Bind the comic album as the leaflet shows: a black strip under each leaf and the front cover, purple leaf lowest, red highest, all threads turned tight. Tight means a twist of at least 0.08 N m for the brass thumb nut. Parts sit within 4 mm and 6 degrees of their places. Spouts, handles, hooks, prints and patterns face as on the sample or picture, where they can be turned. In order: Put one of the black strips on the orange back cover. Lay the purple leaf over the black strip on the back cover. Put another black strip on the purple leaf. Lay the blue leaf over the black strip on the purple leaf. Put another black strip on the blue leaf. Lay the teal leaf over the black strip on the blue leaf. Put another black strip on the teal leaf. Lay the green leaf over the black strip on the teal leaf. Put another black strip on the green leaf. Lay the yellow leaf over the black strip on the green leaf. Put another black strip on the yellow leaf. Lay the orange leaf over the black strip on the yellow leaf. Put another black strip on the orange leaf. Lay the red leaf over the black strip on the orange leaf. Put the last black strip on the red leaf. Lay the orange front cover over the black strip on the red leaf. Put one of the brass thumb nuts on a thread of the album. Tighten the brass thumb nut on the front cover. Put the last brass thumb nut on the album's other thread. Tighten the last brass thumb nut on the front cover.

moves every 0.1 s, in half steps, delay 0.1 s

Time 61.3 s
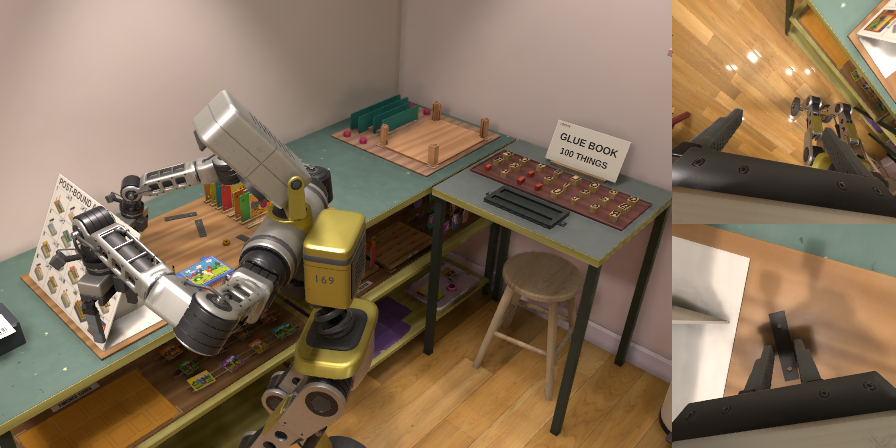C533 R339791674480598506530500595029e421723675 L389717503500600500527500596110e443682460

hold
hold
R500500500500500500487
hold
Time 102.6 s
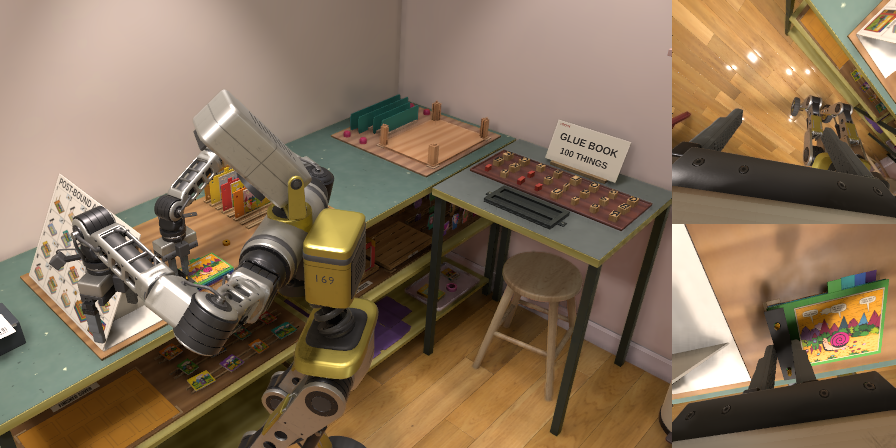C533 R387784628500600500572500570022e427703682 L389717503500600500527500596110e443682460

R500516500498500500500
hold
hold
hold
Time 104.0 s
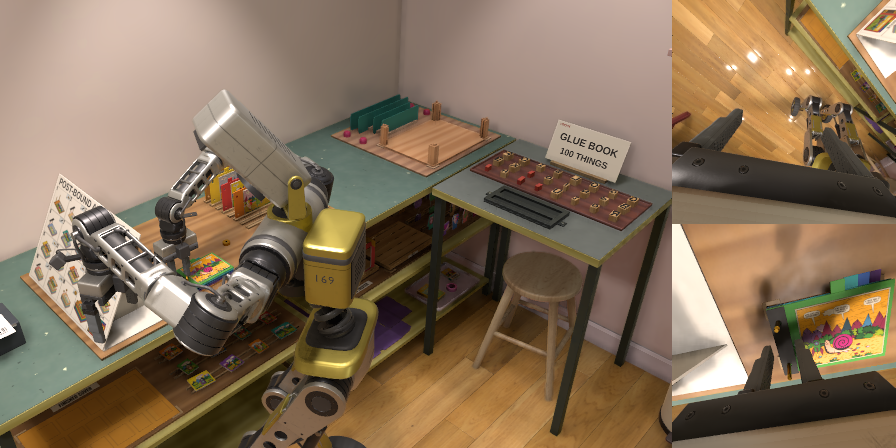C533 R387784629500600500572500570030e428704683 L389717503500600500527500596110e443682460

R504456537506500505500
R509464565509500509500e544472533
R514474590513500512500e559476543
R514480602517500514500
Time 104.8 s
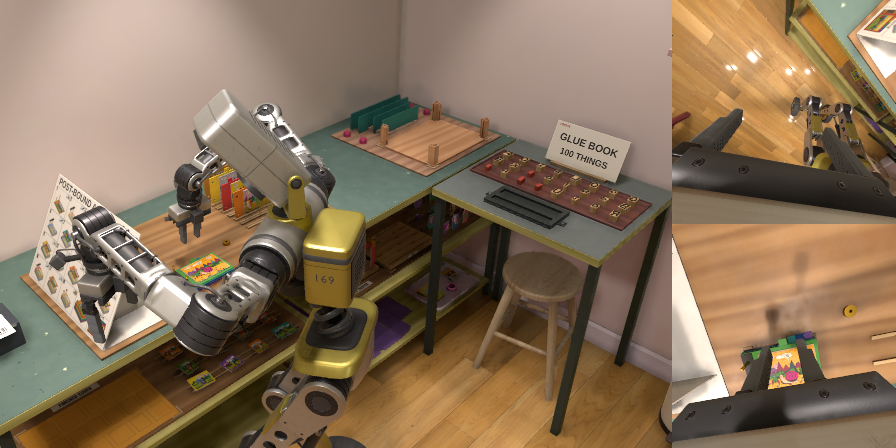C533 R390770659485598515572500570034e450697698 L389717503500600500527500596110e443682460

R516482607517500514500
R514482606516500516500
R514482606516500516500
R514480606518502514500
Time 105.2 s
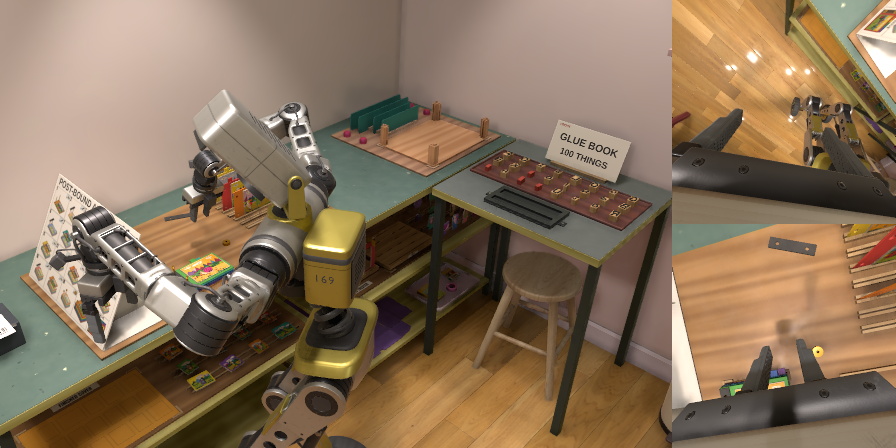C533 R394766682474593526571501570034e468701705 L389717503500600500527500596110e443682460

R516478607518502514500
R516480607517500514500
R516480607516500516500
R514480604516500516500
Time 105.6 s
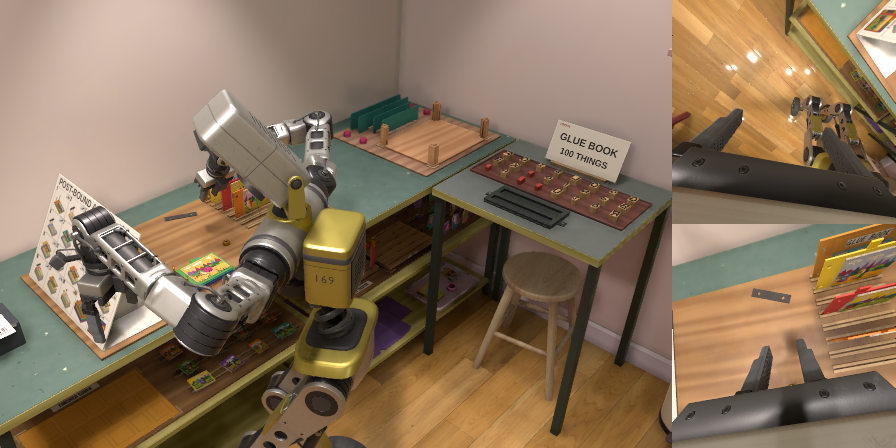C533 R397762705464586537571500570034e485709707 L389717503500600500527500596110e443682460

R516482607516500516500
R516488607516502516500
R516492607516502516500
R516496605518500516500
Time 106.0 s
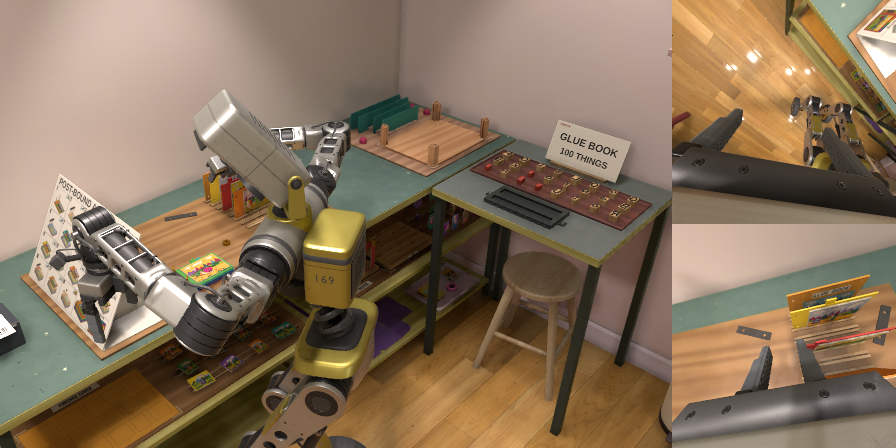C533 R400758728454576546572501570034e497716706 L389717503500600500527500596110e443682460

R515506596517500514500
R513512582513500512500
R509512559509500509500
R506510535507500507500
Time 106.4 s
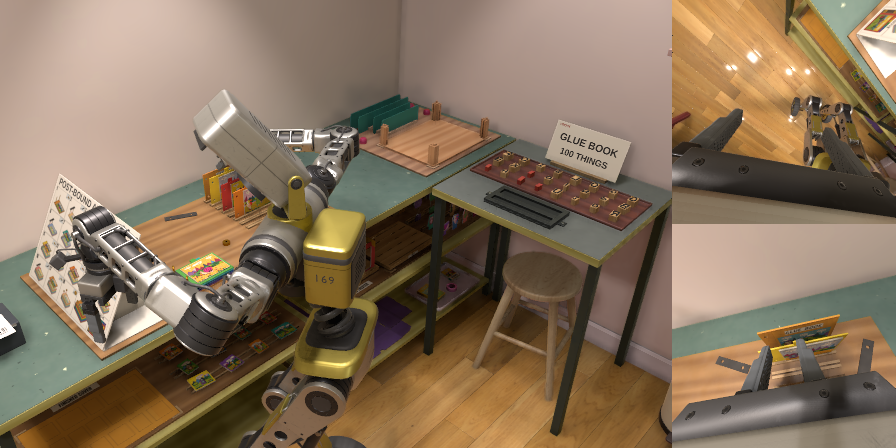C533 R403759749447565554572500570034e503719705 L389717503500600500527500596110e443682460

R502506516
hold
hold
hold
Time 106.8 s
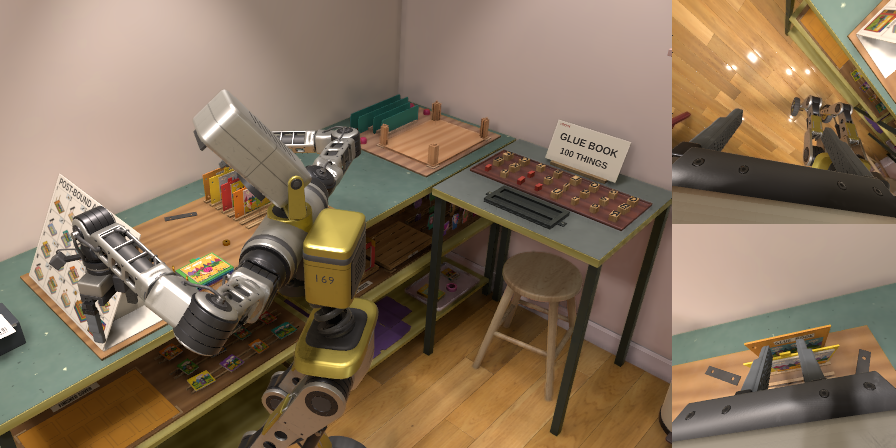C533 R404761754445562556572500570034e504720704 L389717503500600500527500596110e443682460

R498512498
R498526500
R498532500
R498528500
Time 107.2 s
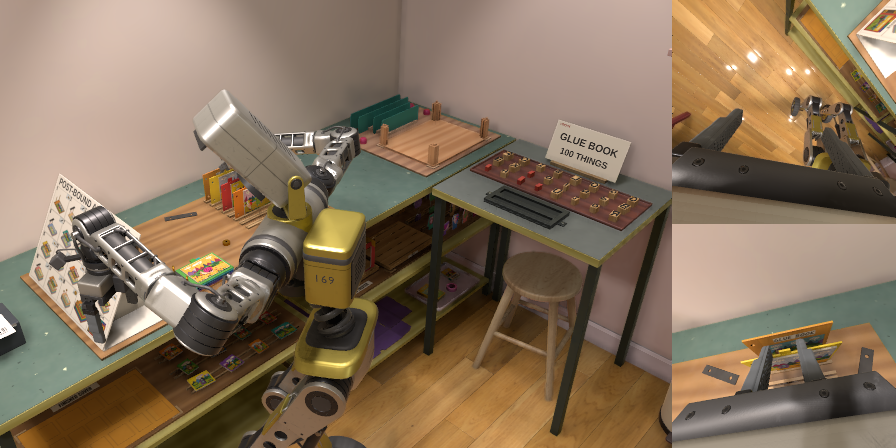C533 R403764754445562556571500570034e503719705 L389717503500600500527500596110e443682460

R500518500
hold
hold
R500500500498502498479
hold
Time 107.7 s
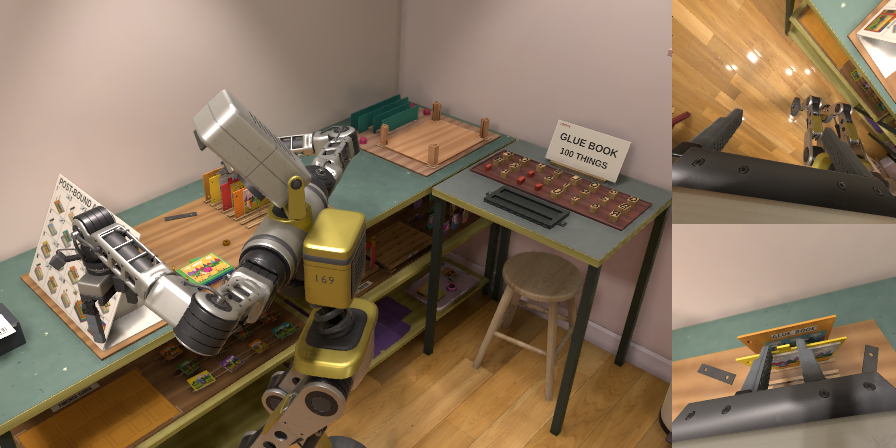C533 R403767754445562556571500570034e502719705 L389717503500600500527500596110e443682460

R500498500500500500500
hold
hold
hold
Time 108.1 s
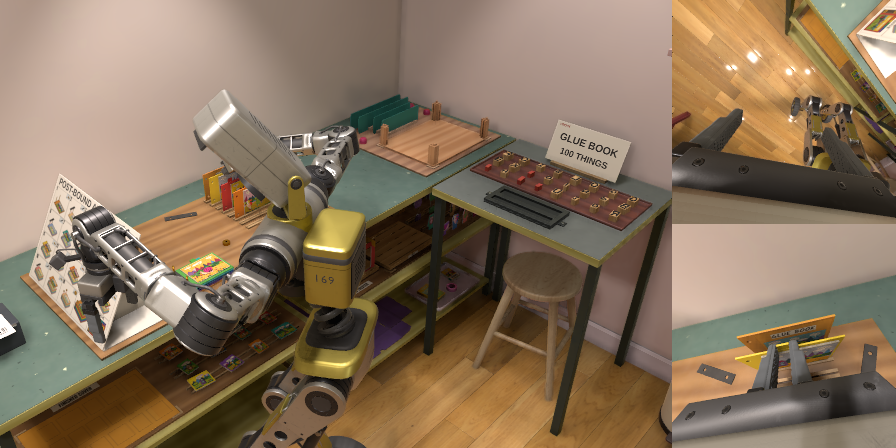C533 R403767754446562556572500569016e502719705 L389717503500600500527500596110e443682460

R498484500
R494470495
R478462479
R460462461
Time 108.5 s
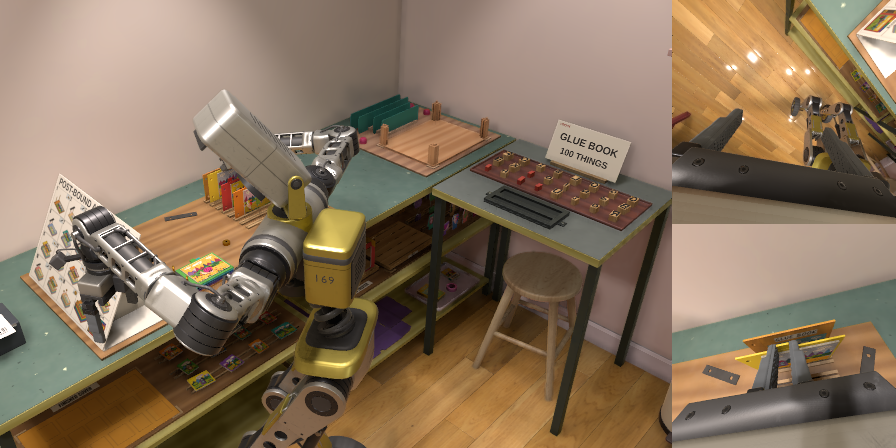C533 R403763753446562556572500569016e502719705 L389717503500600500527500596110e443682460

R438470441
R426480429
R418486422
R420488422
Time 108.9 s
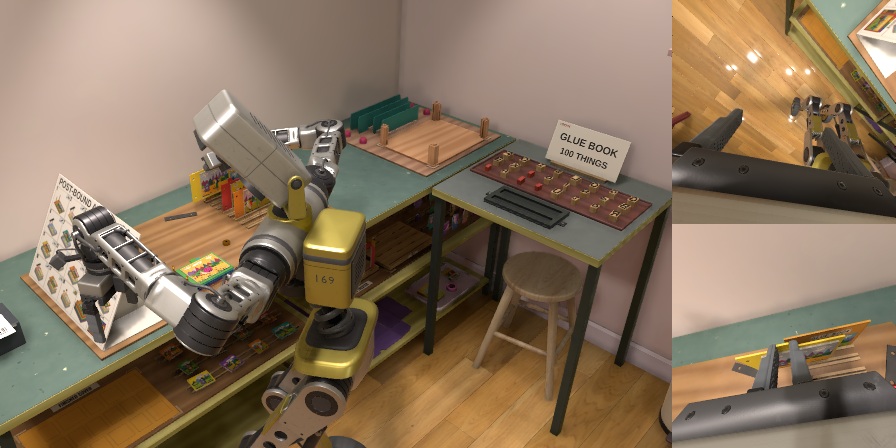C533 R389757740446562556572500569016e493714707 L389717503500600500527500596110e443682460

R429490431
R443492439496500498500
R468504442489500491500
R489512438480498482500e462478494
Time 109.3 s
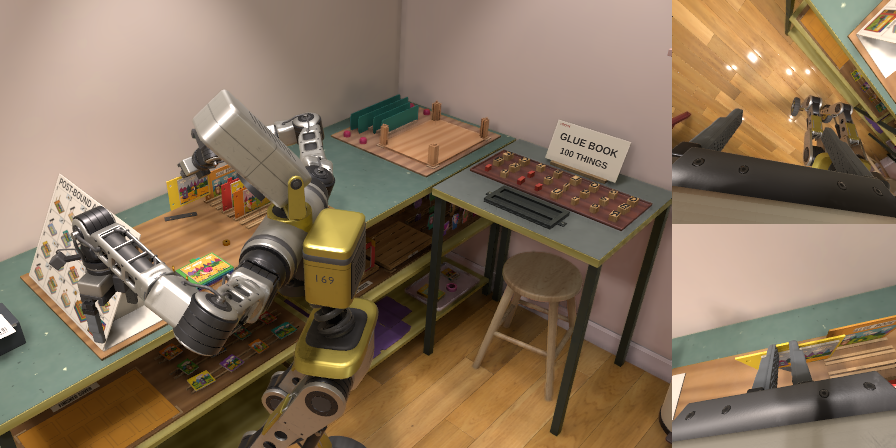C533 R375755725447564555572500569016e476709707 L389717503500600500527500596110e443682460

R501516438474498477500e467474492
R507516436473500475500e469480492
R511518437473500473500
R511516437471498472500
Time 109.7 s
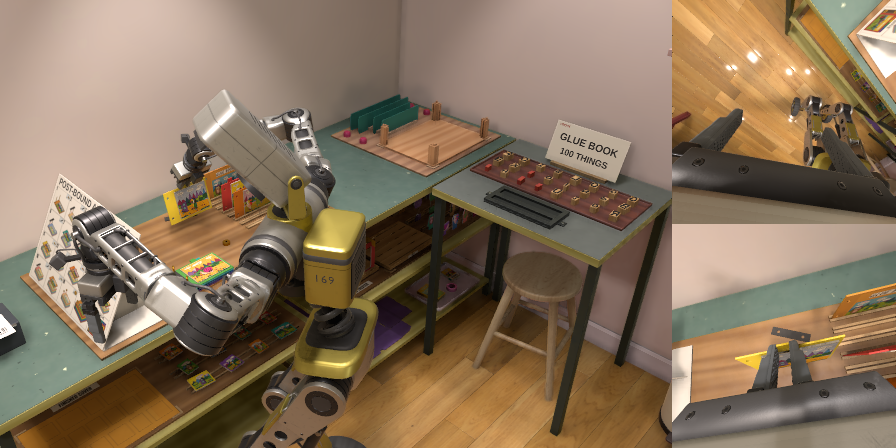C533 R376759711460581542572500569016e468705706 L389717503500600500527500596110e443682460

R511514437471500472500
R511514437471500472500
R511514437473500473500
R511512437473500473500
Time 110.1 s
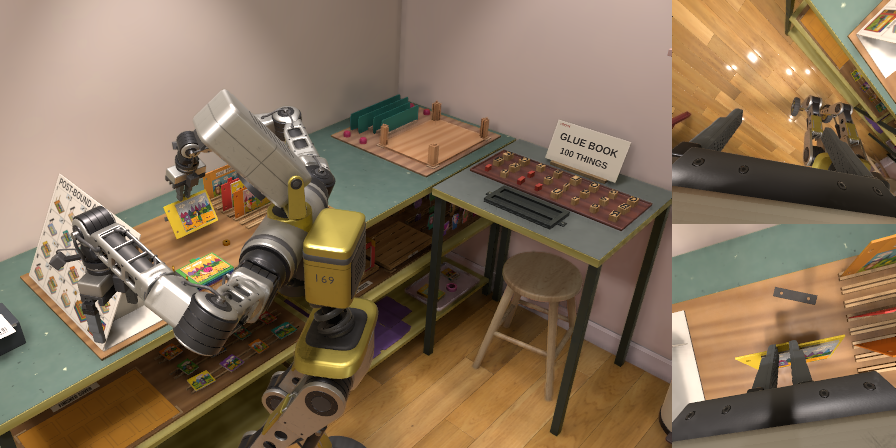C533 R378762698478595523572500570016e461703704 L389717503500600500527500596110e443682460

R512510435471500472500
R512510435471500472500
R511510437473500473500
R511508437473500475500
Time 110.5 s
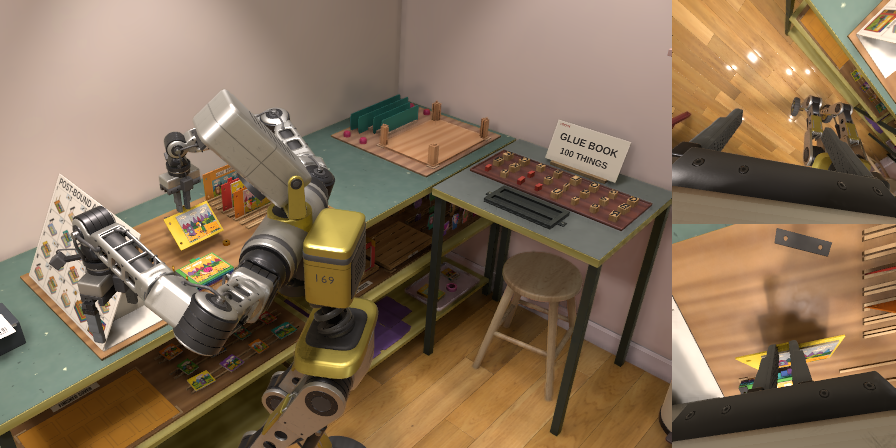C533 R381764684498600502572500570016e453702700 L389717503500600500527500596110e443682460

R512508435471500474500e462504482
R512508435471500472500
R511510437473500473500
R511512437473500473500
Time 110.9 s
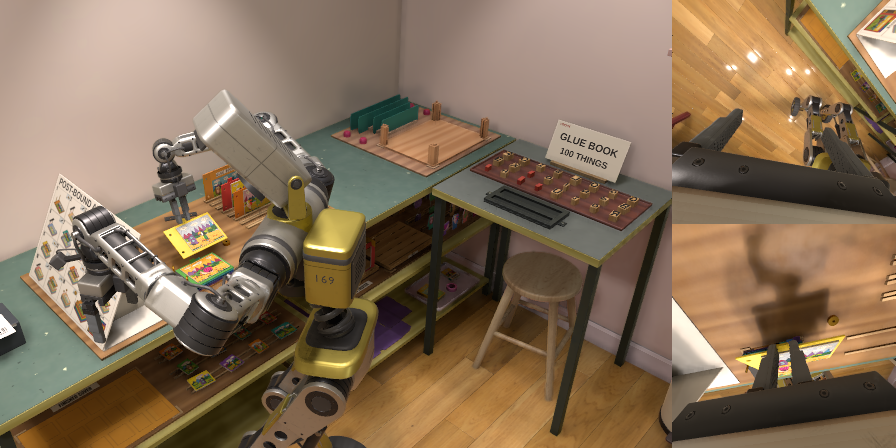C533 R383766670518597481572500570016e444704696 L389717503500600500527500596110e443682460

R511514437471500474500
R511518437471500474500
R511528441475500475500
R508538447476500477500
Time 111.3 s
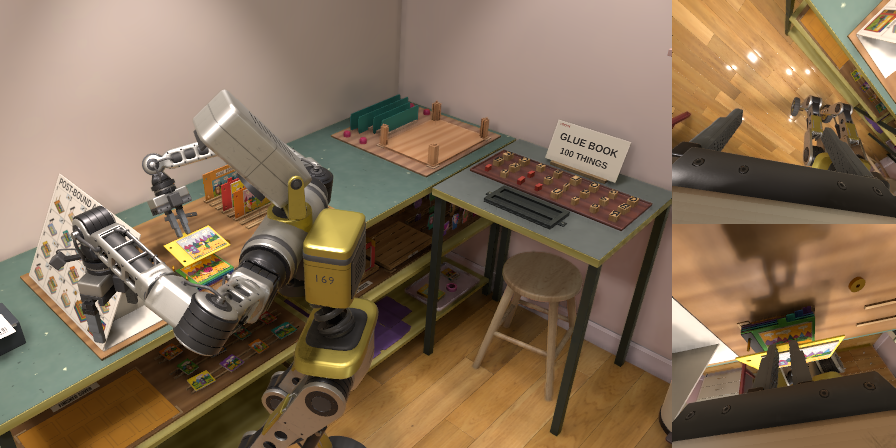C533 R386769656536585462572500570016e437710692 L389717503500600500527500596110e443682460

R506538464484500484500
R504532482493500491500
R501518494498500498500
hold
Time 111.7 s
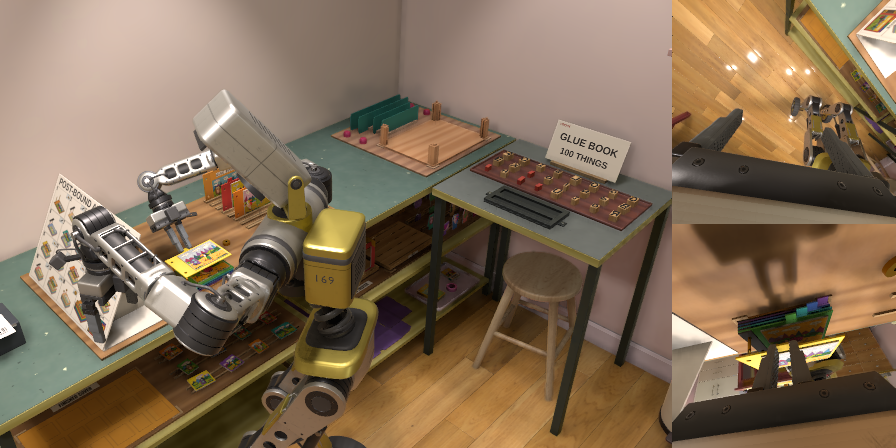C533 R387777649545577454572499570016e431717688 L389717503500600500527500596110e443682460

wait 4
R500500502
hold
hold
hold
R502504500498500498500
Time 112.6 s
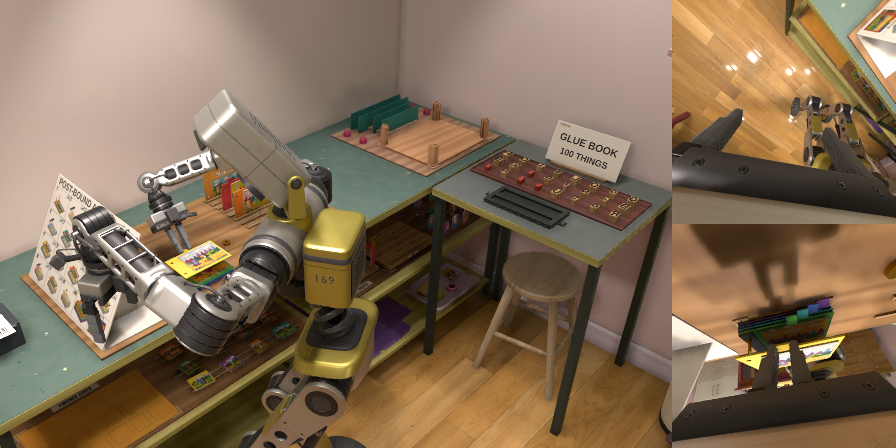C533 R387777650545577454572500570016e431717688 L389717503500600500527500596110e443682460

R504508498
R502512498
R500514500
R500520500
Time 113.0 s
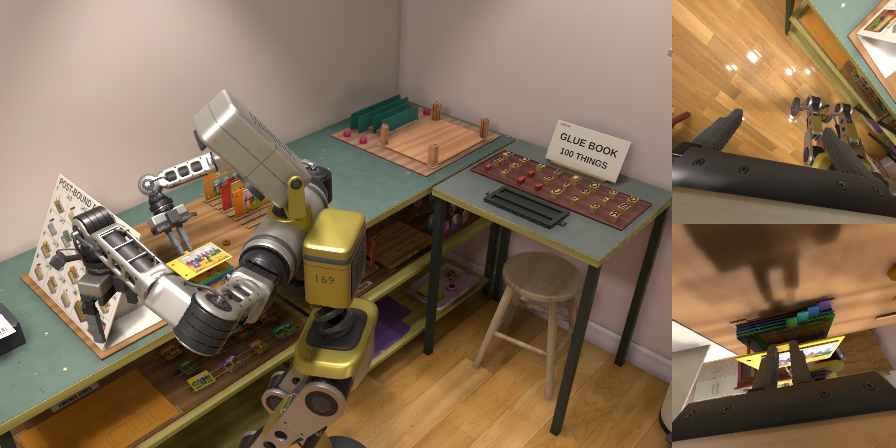C533 R387779649545576454572500570016e431718688 L389717503500600500527500596110e443682460

R500528498
R500528498
R500524500e491502493
R500514500e493502495
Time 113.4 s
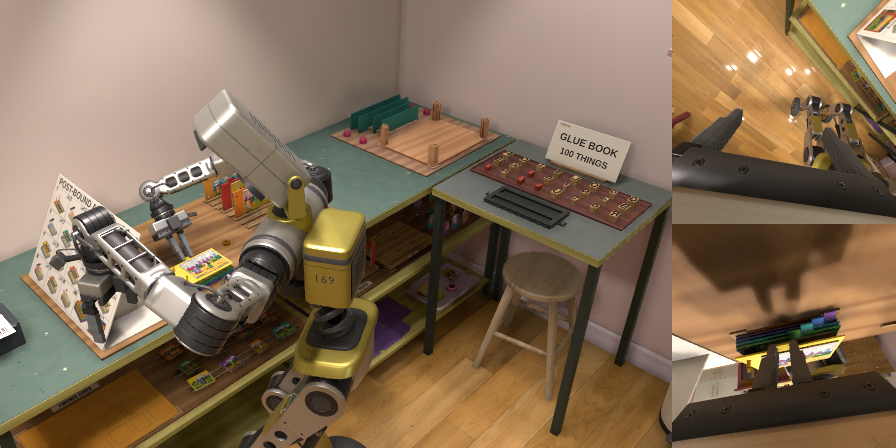C533 R387784649546576454572500570016e431721687 L389717503500600500527500596110e443682460

hold
hold
hold
R500500500500500500507
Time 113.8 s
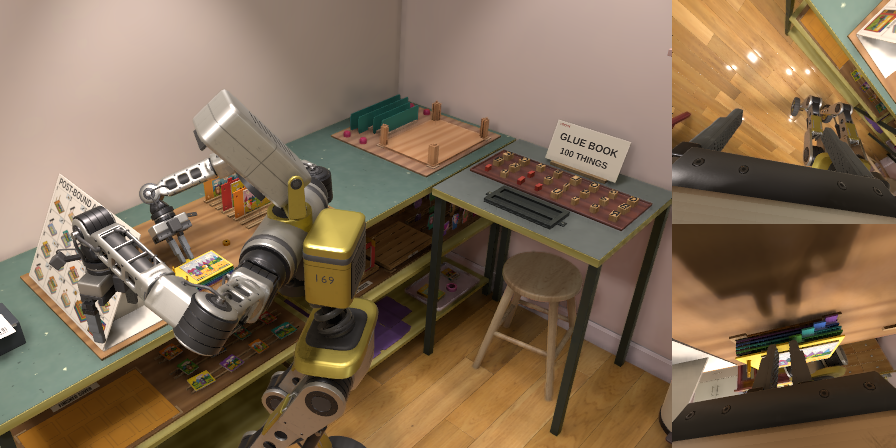C533 R387786649546576454572499570016e430721686 L389717503500600500527500596110e443682460

hold
R500500500
hold
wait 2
R496486504
